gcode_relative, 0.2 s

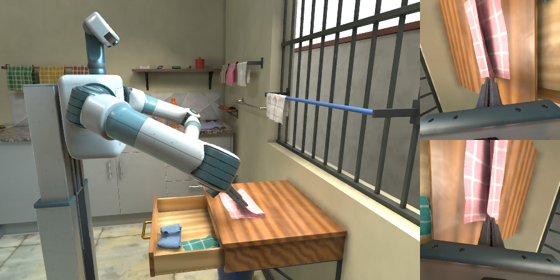R 592 -130 875, 66 0 -75, 75 -1 66, 2. L 569 102 874, 67 0 -75, -75 0 -67, 2. Base. Camera 303 -1086 1372, 16 96 -23, 99 -16 -1

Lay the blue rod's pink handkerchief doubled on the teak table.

T1 G91 G1 X-14.0 Y0.1 Z-10.9 A0.0 B-1.6 C0.0 S0.1
T2 G91 G1 X-12.7 Y0.3 Z-10.8 A0.0 B-1.7 C0.0 S0.0
